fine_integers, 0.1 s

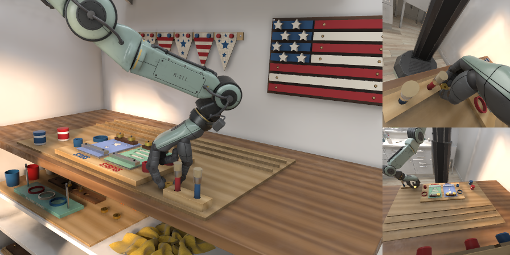R 519 -79 35, -3 1 -100, -86 52 3, 18, tips 20 39 148, 30 75 150, 8 76 150, -13 49 73. Base. Camera 192 -825 380, 45 86 -24, 89 -45 2
51924,-7919,3454,15364,-27195,-416,1799,1986,3870,14793,3049,7531,14962,820,7627,14958,-1344,4850,7319,0,0,0

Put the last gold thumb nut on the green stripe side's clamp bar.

51948,-7927,4568,15360,-27197,-409,310,1985,4269,14693,2981,7182,14864,816,7238,14833,-1344,4950,7021,-14,-1,0
